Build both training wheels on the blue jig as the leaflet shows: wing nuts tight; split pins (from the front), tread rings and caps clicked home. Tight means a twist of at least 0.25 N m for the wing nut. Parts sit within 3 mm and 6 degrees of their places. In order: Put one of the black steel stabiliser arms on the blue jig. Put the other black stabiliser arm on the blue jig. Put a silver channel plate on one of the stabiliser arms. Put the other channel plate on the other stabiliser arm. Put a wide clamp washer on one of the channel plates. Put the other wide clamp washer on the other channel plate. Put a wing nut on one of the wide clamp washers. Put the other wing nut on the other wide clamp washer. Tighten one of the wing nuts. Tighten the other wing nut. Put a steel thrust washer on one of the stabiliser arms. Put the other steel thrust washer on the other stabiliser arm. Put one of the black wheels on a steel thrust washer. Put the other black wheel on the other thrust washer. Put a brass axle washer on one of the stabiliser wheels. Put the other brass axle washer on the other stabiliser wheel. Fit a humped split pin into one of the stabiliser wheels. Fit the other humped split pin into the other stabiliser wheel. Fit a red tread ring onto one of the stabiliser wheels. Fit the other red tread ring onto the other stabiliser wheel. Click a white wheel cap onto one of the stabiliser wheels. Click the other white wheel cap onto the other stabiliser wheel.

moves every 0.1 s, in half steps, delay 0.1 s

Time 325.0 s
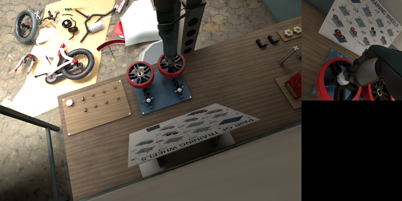C570 R505673355505600500502500400000t514542624i523547624m506550624e498532392

Rt502497499i501510501m500508500
Rt501484501i502520502m500516501
Rt501479501i501522500m500520501
Ri500517500m500515501
Rt500491500
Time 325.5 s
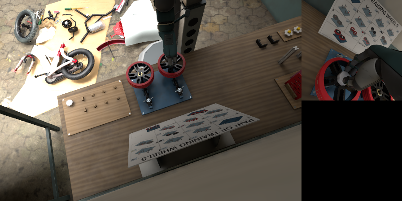C570 R505673355505600500502500400020t515530624i524564626m506565625e498532392

hold
hold
hold
hold
R500504502
R500512502
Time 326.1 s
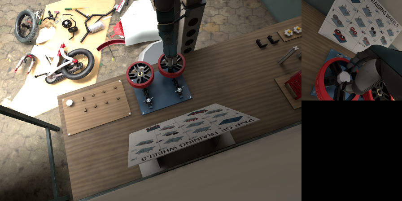C570 R505673355505600500502500400037t515521624i524573626m506573625e498532392

R500520500
R500522500
R500516500
R500508500
hold
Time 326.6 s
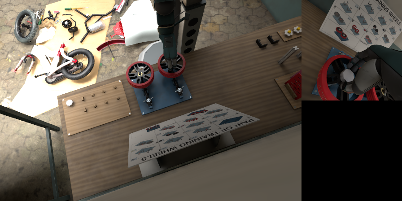C570 R505677355505600500502500400037t515521624i524573626m506573625e498536389

Rt500506500i500493500m500495500
hold
Rt500506500i500493500m500495500
Rt500500499i500498499m500495500
Rm500495500
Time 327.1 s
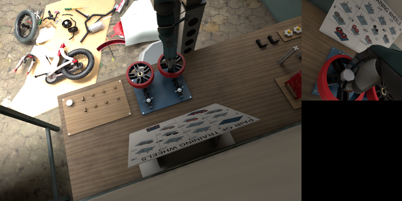C570 R505677355505600500502500400030t515523625i524568626m506568625e498536389

Rt500506499i499495499m500499500
Rt501513498i499493499m500499499
Rt502519496i499491498m500496498
Rt502519496i499490498m500494498
R500494500
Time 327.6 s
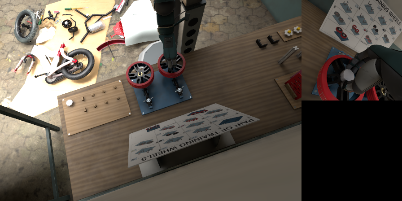C570 R505677355505600500502500400028t515524624i524566626m506567625e498537389

R500490500t501517496i498490497
R500490500i498489497
hold
hold
hold
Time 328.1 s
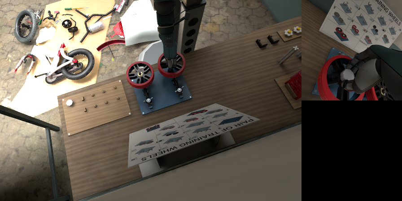C570 R505676355505600500502500400027t515525624i525566626m506567625e498536389

R500500500t503526492i497484495m499488495
R500502500t503524492i498486495m499489495
R500502500t501508498i499495499m500497499
Rt500499500i500502500m501502501
Rt500497500i500504500m501504501
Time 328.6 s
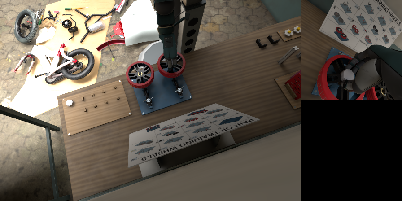C570 R505677355505600500502500400027t515525624i525566626m506566625e498536389

Rt500495500i500506500m500506500
Rt500494500i500509500m500508500
Rt500496500i499506500m500504500
Rt500499500i499502499
Rt500501500
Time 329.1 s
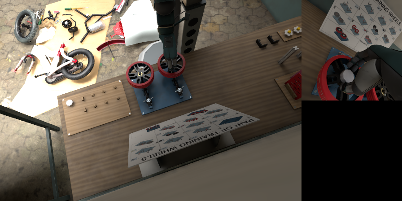C570 R505677355505600500502500400043t515518624i524576626m506575626e498536389

R500490502i500499500
R500482500
R500478500
R492480499t500498500i500503500m500503500
R458486487500510502500
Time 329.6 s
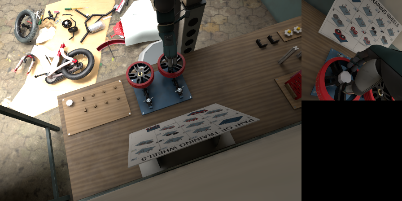C570 R505673355505600500502500400041t515519624i524575626m506574626e498533391

R420492476500518502500i500502500
R397496469501522504500
R391498468501522504500
R391500468499522504500
R391500468499522504500
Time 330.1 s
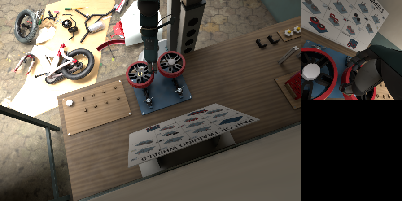C570 R484672348502600500486500401046t515517624i524577626m507577626e486532392

R389500468501520504500
R389498468501518504500
R389498470501518504500
R389500470501516504500
R391500468501514504500
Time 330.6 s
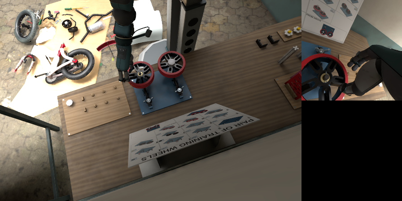C570 R456671340500600500469500405046t515517624i524577626m507577626e472534393

R391500470501514504500
R391498470501514504500
R391498470501512504500
R391498470501510504500
R391500470501510504500
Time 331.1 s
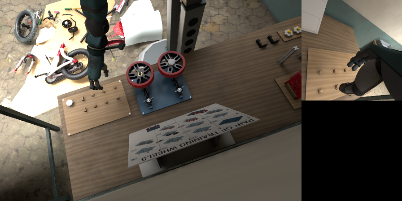C570 R428671332497600502457500410046t515517624i524577626m507577626e459540394

R391500470501510504500
R393500469501508504500
R393500469501508504500
R395502469501508504500
R397518471501506504500
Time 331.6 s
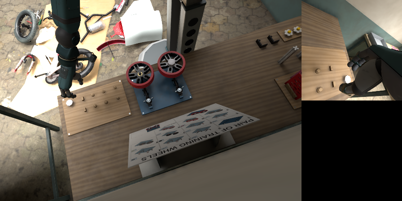C570 R401672323494600504450500413046t515517624i524577626m507577626e448550394

R408540473501506504500
R433570480
R462586489
R485562496
R496524501
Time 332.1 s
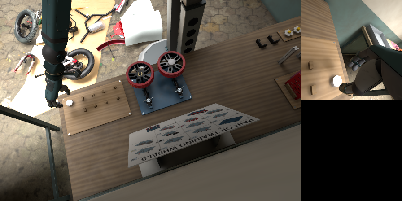C570 R383686318493600505447501415046t515517624i524577626m507577626e440571393

hold
hold
R498532502500500500500
R495562505
R497566506
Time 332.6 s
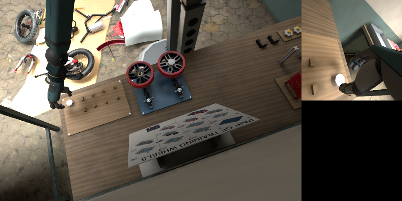C570 R383692319493600505447500415046t515517624i524577626m507577626e439576392

R498546502
R500524500
hold
hold
Rt501506500i500494500m500494500
hold
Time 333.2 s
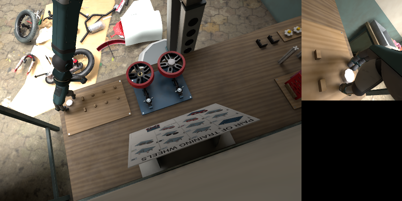C570 R382700319492600505447500415046t515517624i524577626m507577626e438586392

Rt500505500i500494500m500494500
Rt500504500i500494500m500494500
Rt500504500i500494500m500494500
Rt500504500i500493500m500494500
Rt500501499i500498499m500498499
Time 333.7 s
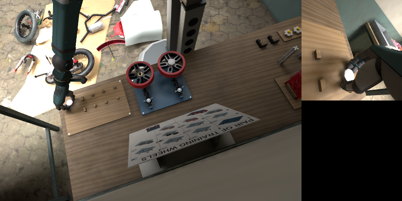C570 R382700319492600505447500415030t515523625i524568626m507568626e438586392

Rt500506499i500497499m500497499
Rt501512497i499496498m500496497
Rt501516497i499494499m500494498
hold
Rt501514497i499493498
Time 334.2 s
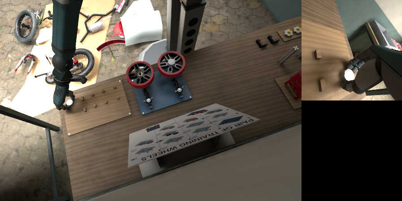C570 R382700319492600505447500415027t515524624i524566625m507567625e438586392

Rt501513497m499492497
hold
hold
R502458502
R508416503
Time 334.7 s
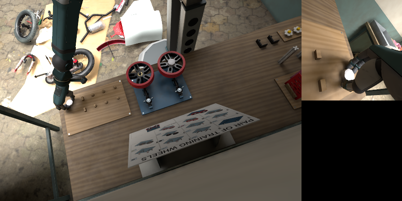C570 R382700319492600505447500415027t515525624i524566625m506567625e438586392

R523396507
R542406513500496500500
R563424518502494500500
R582444524502492500500
R594466528502490500500
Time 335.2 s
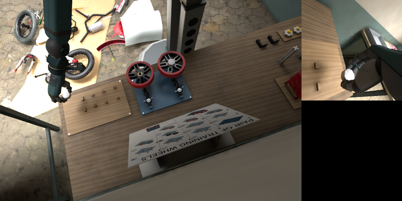C570 R390678321492600504449499414027t515525624i524566625m506567625e442561394

R600482527502488500500
R603492529502488498500
R603496529502488498500
R605498529502486500500
R605498529500484500500
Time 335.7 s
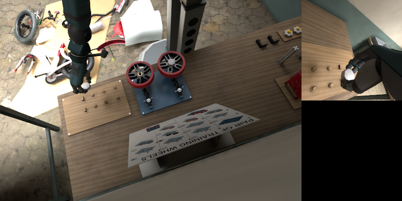C570 R415673329492600503458499409027t515525624i524566625m506567625e453545394

R605498529500484500500
R604496527502484498500m500494498
R602496527502484498500
R603498529502482498500
R605498529500480500500
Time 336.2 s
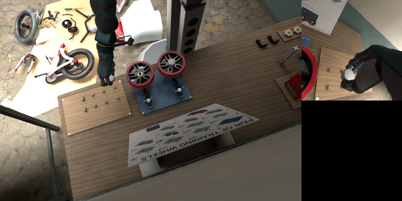C570 R442672336491600502472500404027t515525624i524566625m506567625e464538393

R604498527500480500500
R602502527500480498500
R592506525502482498500
R558504515500488498500
hold
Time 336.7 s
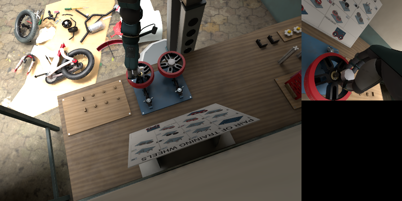C570 R467672343491600501489500401027t515525624i524566625m506567625e476534392

hold
R502500500
hold
hold
R502502500
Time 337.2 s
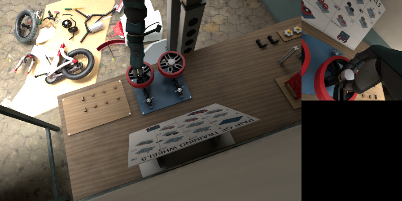C570 R470673344491600500491500400027t515525624i524566625m506567625e478534392

R502506502
R502508502
R502510502
R500510500
R500510500
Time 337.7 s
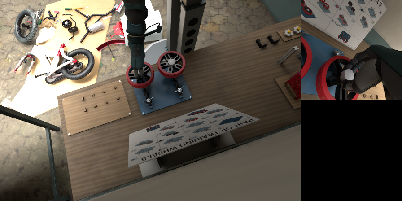C570 R471674344491600500491500400027t515525624i524566625m506567625e478535391

R500510500
R500510500t501510498i499495499m500495499
Rt500503500i500498500m500498500
Rt500499500i500501500m500501500
Rt500497500i500503500m500503500
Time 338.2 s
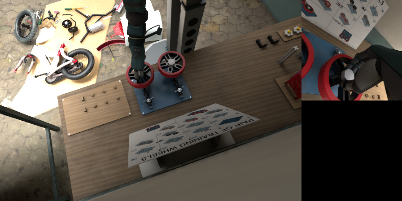C570 R471677344491600500491500400028t515524625i524566626m506567626e478537389

Rt500496500i500505500m500505500
hold
Rt500499500i500503500
hold
hold
hold
